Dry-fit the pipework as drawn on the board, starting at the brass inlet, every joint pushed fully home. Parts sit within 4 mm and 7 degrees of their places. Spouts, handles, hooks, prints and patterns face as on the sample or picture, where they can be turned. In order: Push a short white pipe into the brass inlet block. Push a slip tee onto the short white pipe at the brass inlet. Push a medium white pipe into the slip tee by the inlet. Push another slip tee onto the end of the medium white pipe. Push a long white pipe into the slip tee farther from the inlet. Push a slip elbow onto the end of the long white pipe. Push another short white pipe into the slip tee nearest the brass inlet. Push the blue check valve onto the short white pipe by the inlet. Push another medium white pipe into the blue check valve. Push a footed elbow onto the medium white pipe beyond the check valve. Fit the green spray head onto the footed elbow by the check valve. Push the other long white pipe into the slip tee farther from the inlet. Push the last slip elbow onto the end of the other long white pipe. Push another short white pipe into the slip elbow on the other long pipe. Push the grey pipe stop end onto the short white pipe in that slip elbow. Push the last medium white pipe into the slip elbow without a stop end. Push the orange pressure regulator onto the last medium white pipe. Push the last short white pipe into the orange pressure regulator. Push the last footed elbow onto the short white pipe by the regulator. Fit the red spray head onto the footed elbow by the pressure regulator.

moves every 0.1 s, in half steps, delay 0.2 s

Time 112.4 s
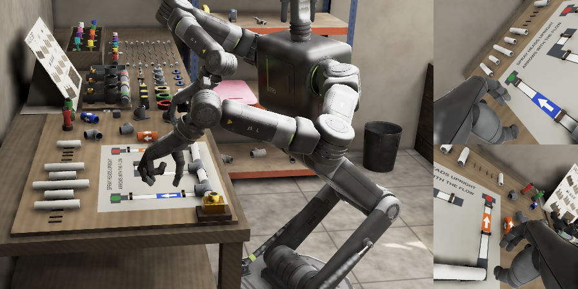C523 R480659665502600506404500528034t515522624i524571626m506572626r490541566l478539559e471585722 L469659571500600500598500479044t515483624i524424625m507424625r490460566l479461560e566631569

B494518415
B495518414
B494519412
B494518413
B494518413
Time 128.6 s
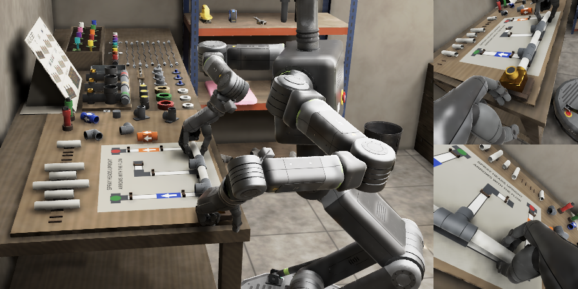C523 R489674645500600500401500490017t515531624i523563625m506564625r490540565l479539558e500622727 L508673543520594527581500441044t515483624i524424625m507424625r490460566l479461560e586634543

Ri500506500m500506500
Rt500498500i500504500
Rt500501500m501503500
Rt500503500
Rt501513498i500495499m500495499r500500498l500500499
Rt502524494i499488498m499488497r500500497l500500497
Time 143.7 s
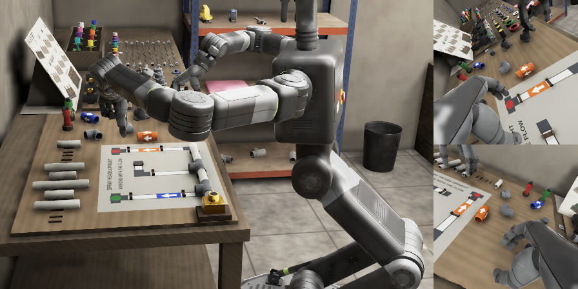C523 R479659707506594467401501485042t515518624i524575625m506575625r490540566l478539560e543621794 L436653641510599501516499401069t515496624i524411626m507411625r490460566l479461560e487614563

L437500588501520509500e446496610
L437506588501518509500
L440518586501518509500
L445534580500518506500
L456546560500514506500
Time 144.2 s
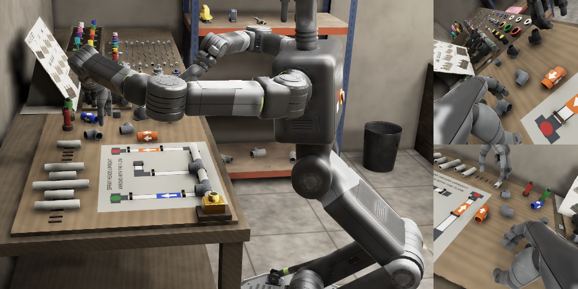C523 R479659707506594467401500485042t515518624i524575625m506575625r490540566l478539560e543621794 L419653664504600500498500400069t515496624i524411626m507411625r490460566l479461560e471613591

L472554541500508504500
L485546518500504504500
L494530504
L499512497
L503502499
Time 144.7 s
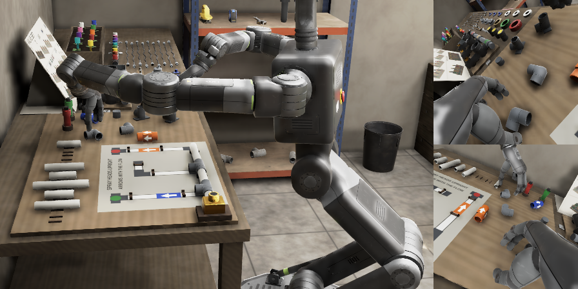C523 R479659707506594466401501485042t515518624i524575625m506575625r490540566l478539560e543621794 L409665679500600499487500401069t515496624i524411626m507411625r490460566l479461560e467619615

hold
L503498499
hold
hold
hold
R504498495 L504496495
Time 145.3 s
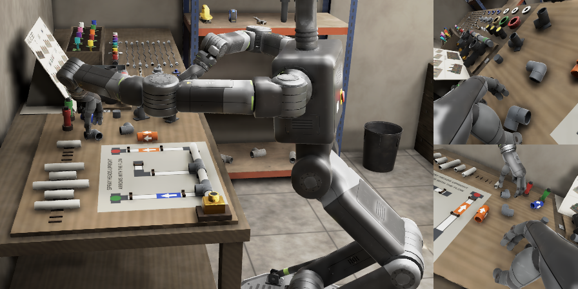C523 R479659707506594466401500485042t515518624i524575625m506575625r490540566l478539560e543621794 L408667679500600500487500401069t515496624i524411626m507411625r490460566l479461560e467620615

L507496494
hold
L503498499
hold
Lt500499500m500501500
L503502499t500493500i500505500m500506500
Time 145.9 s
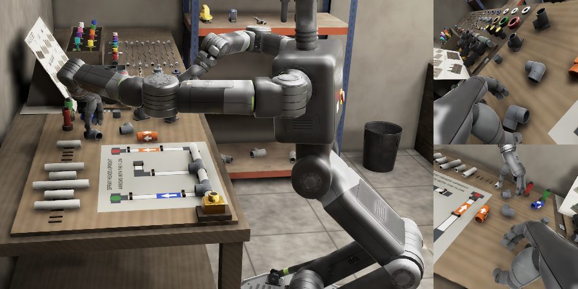C523 R479659706506594467401500485042t515518624i524575625m506575625r490540566l478539560e543621794 L409667678500600500487500401069t515496624i524411626m507411625r490460566l479461560e467620614

L503510499500502500500t500487500i500511500m500512500
L503520499t500488500i500511500m500512500
L503526499501502498500t500489500i500511500m500512500
L503524499t500490500i500512500m500511500
L503516499t500492500i500506500m500505500
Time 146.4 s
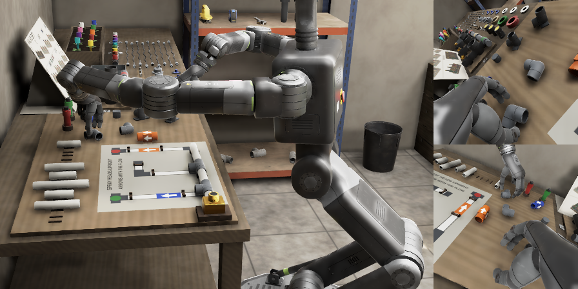C523 R479659707506594466401500485042t515518624i524575625m506575625r490540566l478539560e543621794 L409669678500600500486500401049t515485624i524420626m507421625r490460566l479461560e467622615

R503496499 L503508499t500498500i500506500m500505500
Lt500502500i500502500m499500500
L503500499t502479494i499513497m499511496r500500498l500500498
Lt505459482i497521492m499519491r500500497
Lt505455478i497524491m499522490l501500497
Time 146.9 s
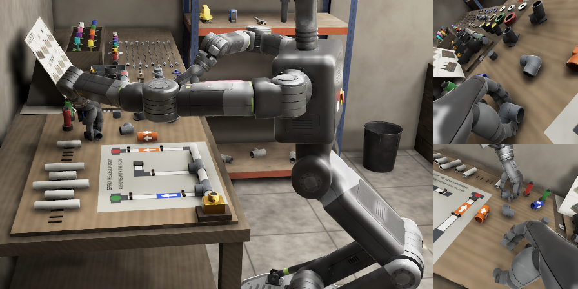C523 R479659707506594466401500485042t515518624i524575625m506575625r490540566l478539560e543621794 L409674678501600500486500401031t515478624i524431626m506431625r490460566l479461560e468624615

Lt504462483i497520492m499518492r500500497
Lt503466486i498520493m500518493r500500497l501499497
Lt500494499i499508498m501503501r500500497
L503492499t499502503i500506500m501499504r500500497l500500498
L503486499t498507505i500503501m500496504l500500498e500488500
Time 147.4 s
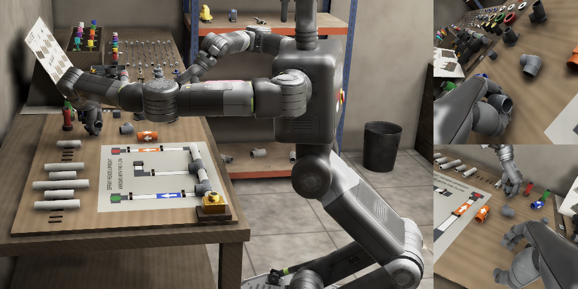C523 R479659707506594466401500485042t515518624i524575625m506575625r490540566l478539560e543621794 L409674678501600500486500401000t518451616i522443622m505449618r490460562l479460556e468624615

L510470497502502501500t498507504m500496503r500499497l500500498e500480489
L518452496502504501500t498505503i500503500m500498502l500499498
L543446493500508500500t499503502i500501501m500499502l500499498
L577456488500514500500t499502501i501499501m500499501r499498499l500499499
L601470482500518500500t500502501m500499501r499499501l500500501
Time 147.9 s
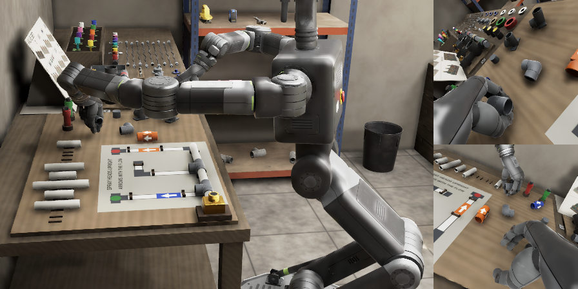C523 R479659707506594466401500485042t515518624i524575625m506575625r490540566l478539560e543621794 L410668678500600501484501401000t516460622i523446624m506445623r490459558l479460553e468621613

L612482480500520500500r500500502l500501502e518492413
L616490481501522498500t500505501i500498501m500497501r500501503l501501503e520494424
L615494483501522498500t500509501i500489501m500489501r500501503l501501503e520498435
L615498483501522498500r500500503e522502442
L615500483499520497500l500500502e521502448
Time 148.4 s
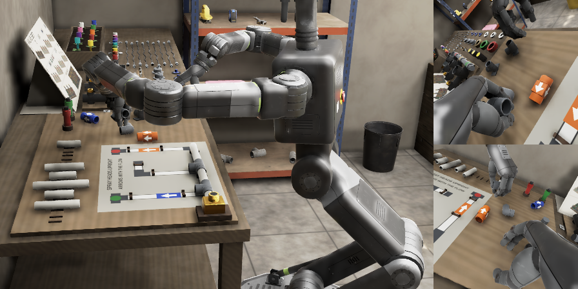C523 R479659706506594466401501485042t515518624i524575625m506575625r490540566l478539560e543621794 L434661674500600500469500405004t515463623i524444625m506444624r490459559l478460554e471618591

L615500483501520498500t500503500r500500502e518502458
L613502482500522500500t500503500i500498500m500499500r500500502l500500502e518502462
L611506482500522500500r500500502e517504466
L608510485501520498500r500500502l500500502e515504471
L592524487499516497500r500500502
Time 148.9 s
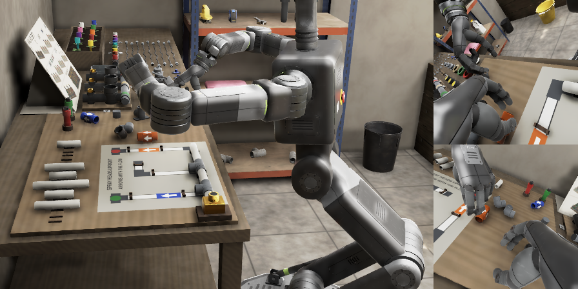C523 R479659706506594466401501485042t515518624i524575625m506575625r490540566l478539560e543622794 L464662669500600500452500412023t515472624i524434626m506433625r490459563l479460557e476618578

L567530491501512498500
L541534494501508498500r500501501
L518526496r500501501l501501501
L504514500
hold
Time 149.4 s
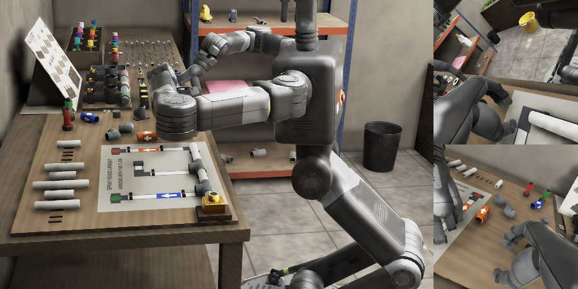C523 R479659706506594467401500485042t515518624i524575625m506575625r490540566l478539560e542622794 L484668666500600501441500419026t515473624i524433626m506433625r490459565l478460559e479621573

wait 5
L502498501
hold
hold
R501498498t500499500i500501500m500501500 Lt500501500m500499500
R495498496t500494500i500506500m500507500 L500492500t500506500i500494500m500494500
R488500491502502501500t500488500i500512500m500512500 L501486498t500512500i500488500m500488500
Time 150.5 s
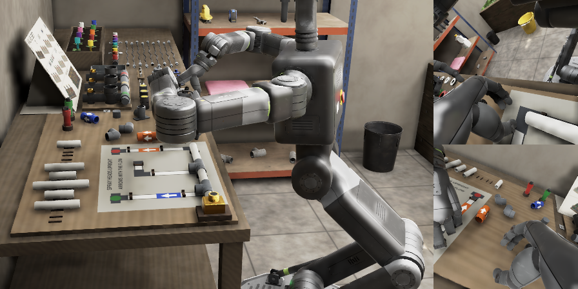C523 R479659706506594467401501485042t515518624i524575625m506575625r490540566l478539560e542622794 L484670666500600501441501419026t515474624i524433626m506433625r490460566l479461560e479622573

R470502483506506500500t500487500i500513500m500513500 L500474489t500516500i500484500m500484500
R451502471510510502500 L501466475500496500500t500516500i500484500m500484500
R429502456514512503500 L499468451500492500500t500511500
R417502448516514502500e413482425 L498476431497490501500e545486438
R408504442516516502500e411478411 L498482420499488502500
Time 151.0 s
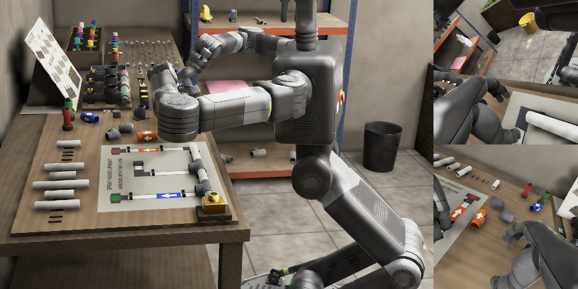C523 R471660702504596471401501489069t515505624i524589625m506589625r490540566l478539560e535621789 L484665663500600501442501418062t515491624i524414626m506414625r490460566l479461560e481620571

R404504443518518503500 L498484420500488500500
R401506444518518503500 L498490431498490499500
R401504444519518501500 L499492446498492499500
R403508447517516500500 L498494465500494500500
R410508449516516502500 L500496483500496500500
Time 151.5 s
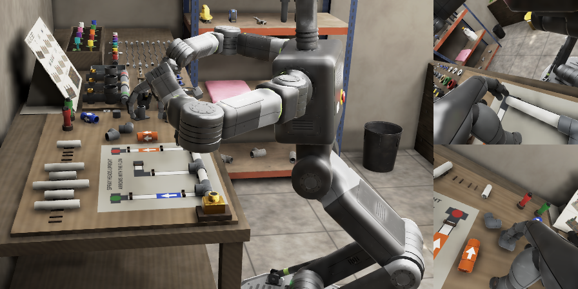C523 R446661688500599486400501504070t515504624i524589625m506590625r490540566l478539560e513617766 L482661644500600500450500413068t515495624i524411626m506411625r490460566l479461560e494619555

R424512459515514501500e466492391 L502496494
R440512467513510500500
R463510480508506501500
R480510490504504501500
hold
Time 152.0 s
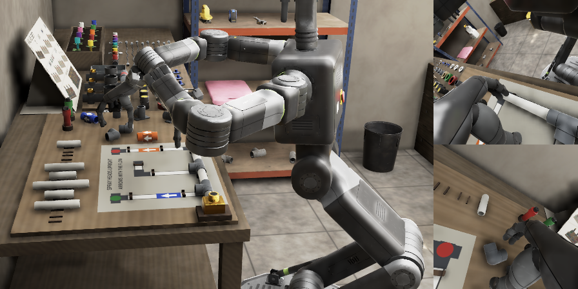C523 R426665677501600499401501515070t515504624i524589625m506590625r490540566l478539560e501615738 L482661640500600500453500412068t515495624i524411626m506411625r490460566l479461560e499619551

R499500502
hold
hold
hold
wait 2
R503498503 L503498503
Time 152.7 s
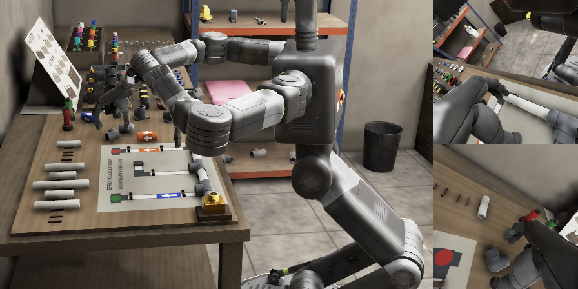C523 R424666676500600500401500517070t515504624i524589625m506590625r490540566l478539560e501616733 L482661640500600500453500412068t515495624i524411626m506411625r490460566l479461560e499619551

hold
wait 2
R504504501t500506500i500493500m500494500
R504514501500502500500t500512500i500488500m500489500
R503522503t500512500i500487500m500488500
R503526503t500510500i500494500m500490500
